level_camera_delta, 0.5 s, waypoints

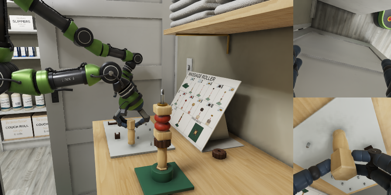R -62 289 773, -3 95 30, -98 -9 18, 23, tips 0 -20 129, 12 21 130, -12 19 130. L -136 271 1325, 0 100 0, -89 0 -46, 126, tips 0 75 145, 12 -74 147, -12 -74 147. Base. Camera 378, 0 22 98, 100 1 0

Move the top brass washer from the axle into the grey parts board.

R502513500500500500485t500505498i500494497m500498500 L500500500500500500500 B500500500
